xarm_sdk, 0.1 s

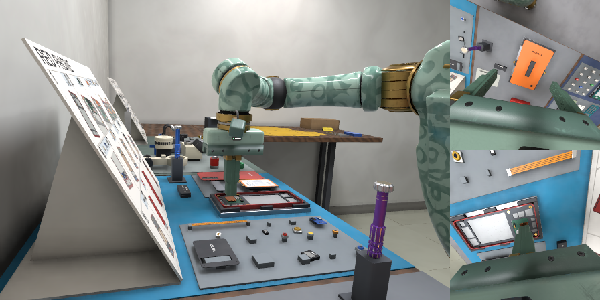R 543 -281 33, -1 0 -100, 99 -15 0, 0. L 535 224 234, 0 0 -100, 0 100 0, 110. Base. Camera 807 268 221, -40 -90 -18, -91 40 5
right.set_servo_cartesian([542.8, -281.2, 33.1, -179.7, 0.2, 81.7])
right.set_gripper_position(0)
left.set_servo_cartesian([535.3, 224.3, 234.0, 180.0, -0.1, -179.9])
left.set_gripper_position(850)
base.move(0.0, 0.0, 0.0)

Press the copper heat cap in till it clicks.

right.set_servo_cartesian([542.0, -281.5, 23.4, -179.8, 0.1, 81.7])
left.set_servo_cartesian([535.2, 224.3, 234.0, 180.0, -0.1, -179.9])
